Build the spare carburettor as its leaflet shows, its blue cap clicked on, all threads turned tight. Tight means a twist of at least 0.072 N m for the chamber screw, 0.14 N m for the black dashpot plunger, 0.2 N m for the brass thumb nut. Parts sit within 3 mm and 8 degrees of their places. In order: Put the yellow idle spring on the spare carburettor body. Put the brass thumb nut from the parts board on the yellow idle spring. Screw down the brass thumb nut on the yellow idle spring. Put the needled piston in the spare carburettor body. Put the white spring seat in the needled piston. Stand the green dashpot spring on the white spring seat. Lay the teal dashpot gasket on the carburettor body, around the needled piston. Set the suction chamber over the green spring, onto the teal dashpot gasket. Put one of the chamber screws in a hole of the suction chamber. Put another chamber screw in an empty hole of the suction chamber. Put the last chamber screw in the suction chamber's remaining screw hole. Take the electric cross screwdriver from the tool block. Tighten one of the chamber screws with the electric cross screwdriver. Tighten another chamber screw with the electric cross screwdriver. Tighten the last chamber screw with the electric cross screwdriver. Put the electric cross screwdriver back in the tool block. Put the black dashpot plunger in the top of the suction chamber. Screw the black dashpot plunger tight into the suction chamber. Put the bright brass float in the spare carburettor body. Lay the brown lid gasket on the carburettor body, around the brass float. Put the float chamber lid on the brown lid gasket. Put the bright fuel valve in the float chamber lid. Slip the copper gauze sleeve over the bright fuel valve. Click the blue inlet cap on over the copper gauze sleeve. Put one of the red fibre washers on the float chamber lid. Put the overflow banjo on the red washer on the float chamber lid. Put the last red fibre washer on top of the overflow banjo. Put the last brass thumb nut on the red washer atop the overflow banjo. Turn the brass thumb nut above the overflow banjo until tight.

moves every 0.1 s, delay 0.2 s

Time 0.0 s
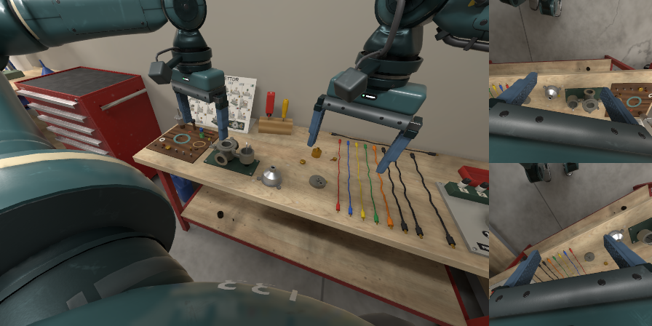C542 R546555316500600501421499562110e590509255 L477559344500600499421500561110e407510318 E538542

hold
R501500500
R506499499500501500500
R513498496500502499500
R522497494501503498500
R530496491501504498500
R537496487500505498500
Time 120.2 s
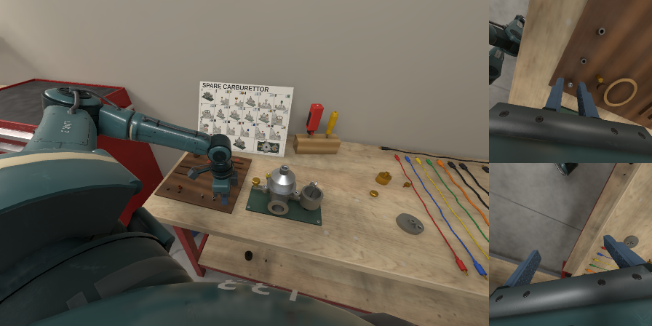C542 R615563246500600500463500593110e621527174 L485630346500600500503500600024e417544335 E538542

L500500500500500500496
hold
L500500500500500500496
hold
L500500500500500500496
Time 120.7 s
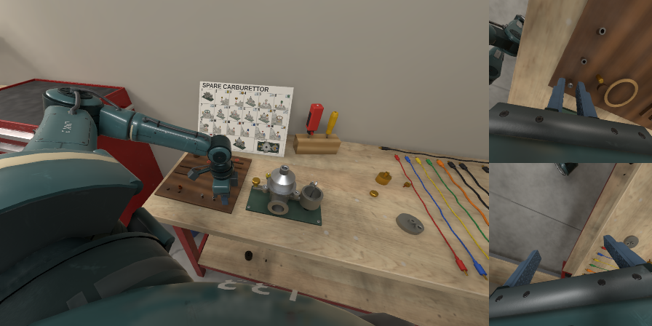C542 R615563246500600500463500593110e621527174 L485631346500600500503500600020e417544335 E538542

hold
L500500500500500500497
hold
L500500500500500500497
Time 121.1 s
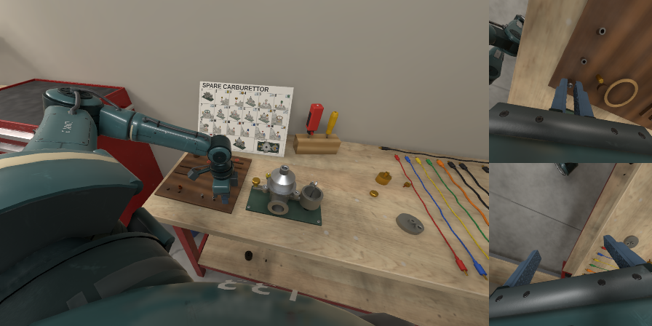C542 R615563246500600500463500593110e621527174 L485631346500600500503500600012e417544335 E538542

hold
hold
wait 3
L500489501
L500476500
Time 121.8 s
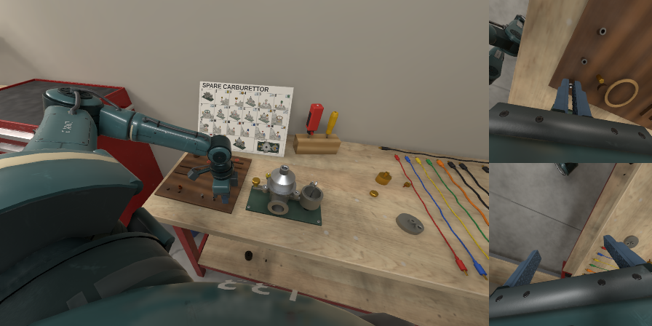C542 R615563246500600500463500593110e621527174 L485631346500600500503500600008e417544335 E538542

L502464499
L505458499
L517458497500503500500
L529460495500506500500e520485512
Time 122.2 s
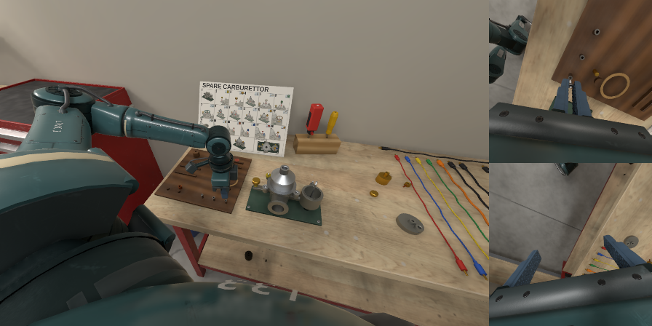C542 R615563246500600500463500593110e621527174 L485621346500600500503500600008e414542333 E538542

Re499499500 L537462494500507500500
L539462495500507501500
L540463494499508500500
L541465493499508500500
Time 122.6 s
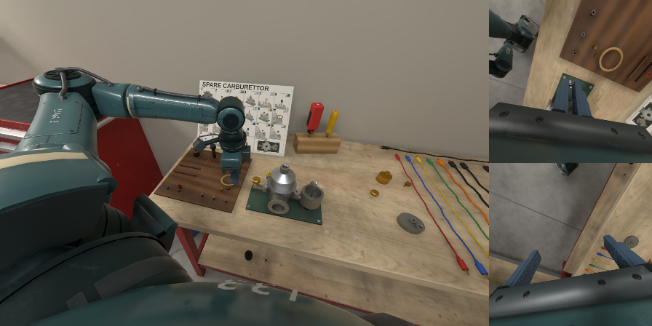C542 R615562246500600500463500593110e620526174 L496602344500600501510499599008e421535337 E538542

L543469493500508500500
L547475493500509500500
L550488493500508500500
L551503492500507499500e551493504
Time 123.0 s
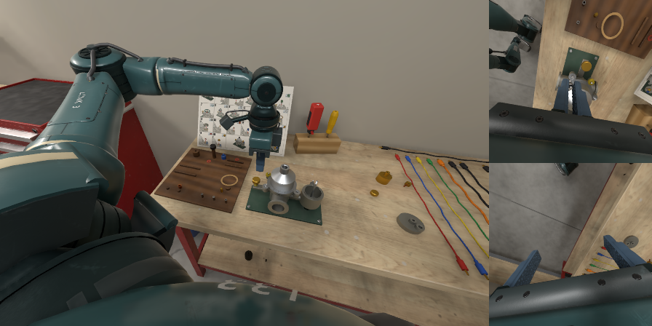C542 R615563246500600500463500593110e620526174 L514587342499600500522500598008e439528343 E538542

L543521494500507499500
L532533496500507500500
L518535498500505500500
L507528499
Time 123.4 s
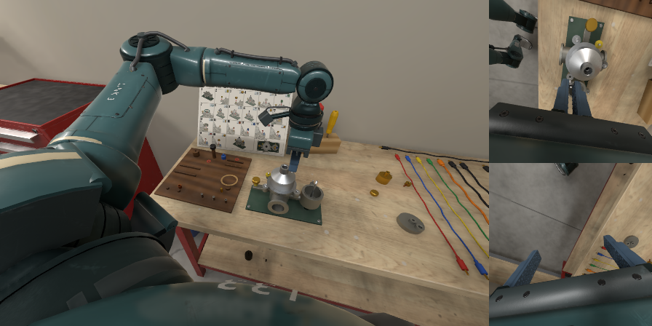C542 R615563246500600500463500593110e620526174 L535588338499600500533500594008e460525345 E538542

L501515500
hold
hold
hold
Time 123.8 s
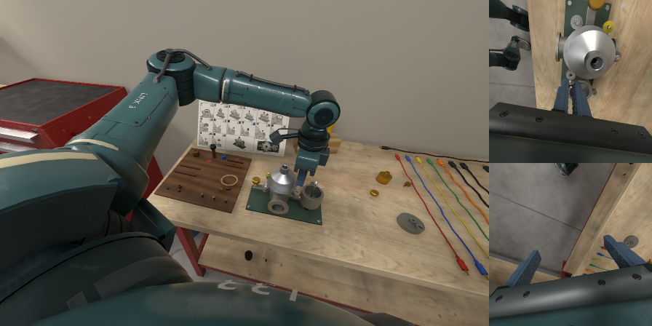C542 R615562246500600500463500593110e620526174 L540599338499600500537500593008e466531346 E538542

L500508500
L500515500
L500517500
L500514501
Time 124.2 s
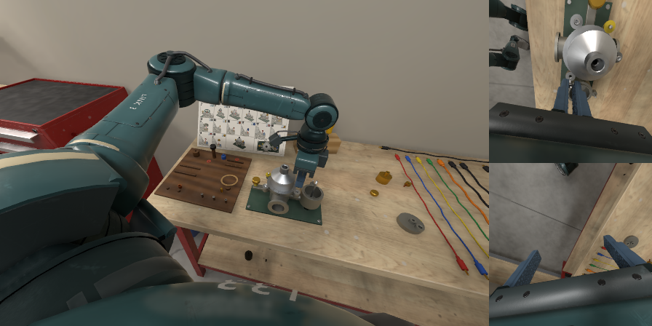C542 R615563246500600500463500593110e620526174 L540602338499600500537500593008e466532346 E538542

L500512501
L500510500
L500507500
L500502501501500500500
